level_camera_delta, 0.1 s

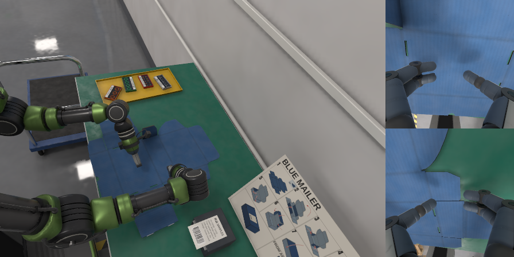R 71 876 416, -6 99 11, 46 12 -88, 46, tips 0 -32 130, 12 31 131, -12 31 131. L -100 878 540, 13 99 7, 46 0 -89, 46, tips 0 32 129, 12 -31 131, -12 -31 131. Base. Camera 913, 12 76 63, 99 -16 0

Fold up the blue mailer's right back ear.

R500508500500500500501t500499500i500500500m500500500 L500507500500500500501t500500500i500500500m500500500 B500500500
